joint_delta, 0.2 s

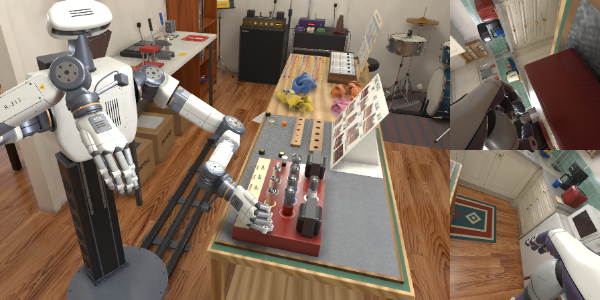R joints 106 45 -72 110 78 -98 62, 524 -167 336, 0 0 -100, 100 0 0, 96, tips 15 -12 123, 21 106 124, 4 106 125, -13 107 122, -28 104 102. L joints 54 33 -67 99 -9 -72 2, 687 199 82, 59 71 -39, -77 64 0, 9, tips 17 -29 107, 18 -64 108, 7 -44 72, -10 -39 63, -21 -39 58. Torso joints 701. Base. Camera 1146 -461 788, -61 61 -51, 70 71 2

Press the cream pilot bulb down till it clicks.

L500499500501500498500501t500500499i500500500m499500501r500499501l500500500 B500500500
